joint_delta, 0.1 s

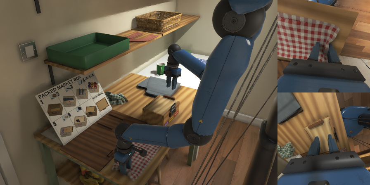R joints 16 4 105 0 -109 -90, 437 -318 206, 0 0 -100, -96 28 0, 30. L joints 1 2 72 2 -74 -2, 422 214 13, 0 -3 -100, 1 100 -3, 30. Torso joints 837. Base. Camera 6 806 815, 44 -76 -48, -86 -51 0

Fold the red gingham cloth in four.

R499501500500499501500 L501502494508503497496 B500500500
